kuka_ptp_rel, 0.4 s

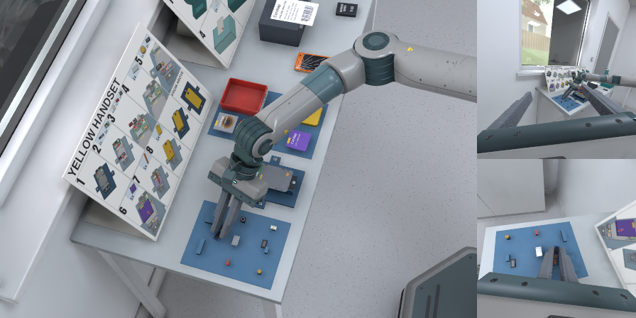R joints 77 20 -80 76 -94 56 -15, 757 52 19, 23 56 -79, 92 -39 0, 15. L joints 4 45 52 119 -68 79 -11, 472 464 287, 72 -69 -7, -65 -71 27, 128. Torso joints 596. Base. Camera 444 546 1407, 20 -43 -88, -96 -26 -10

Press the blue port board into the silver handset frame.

R: PTP_REL {A1 2.16, A2 0.83, A3 0.33, A4 1.12, A5 2.48, A6 1.91, A7 -1.05}
R: GRIP(7.2)
